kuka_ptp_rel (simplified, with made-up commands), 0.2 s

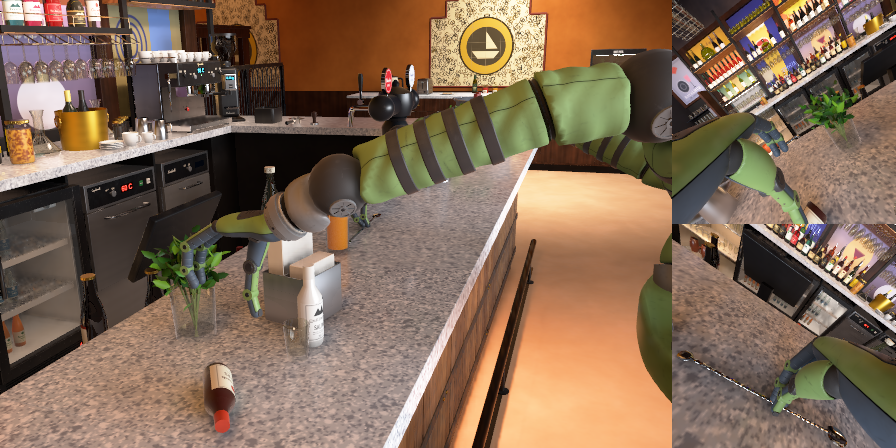R joints 13 54 15 57 -41 38 11, 862 -328 17, -4 0 -100, 100 1 -4, 0, tips 15 33 146, 23 44 144, 6 45 143. L joints 40 29 22 79 9 14 -45, 774 546 151, 36 0 -93, -93 0 -36, 84, tips 15 9 143, 23 -91 144, 6 -91 144. Torso joints 527. Camera 317 1278 488, 35 -90 -27, -93 -36 -3

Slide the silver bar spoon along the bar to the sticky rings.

R: PTP_REL {A1 -0.01, A2 -0.05, A3 0.02, A4 -0.05, A5 0.03, A6 0.10, A7 -0.03}
R: SET_thumb({thumb_x -0.6, thumb_y -1.4, thumb_z 0.3})
R: SET_index({index_x 0.5, index_y 1.3, index_z 1.0})
L: PTP_REL {A1 -0.55, A2 0.19, A3 -1.10, A4 -0.41, A5 0.44, A6 0.26, A7 1.56}
L: GRIP(83.1)
L: SET_thumb({thumb_x 0.0, thumb_y -2.9, thumb_z 0.7})
L: SET_index({index_x 0.0, index_y 2.6, index_z 0.0})
L: SET_middle({middle_x 0.0, middle_y 1.8, middle_z 0.1})
